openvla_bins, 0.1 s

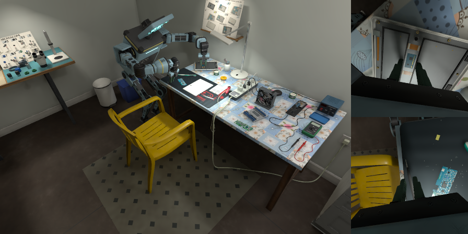R -36 -342 1870, -15 60 78, 66 -53 53, 18. L 294 -552 2103, 5 74 67, 100 1 -9, 35. Base. Camera 1035, -6 -74 -66

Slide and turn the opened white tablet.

128 128 128 128 128 128 43 126 130 126 127 114 116 1 128 128 128
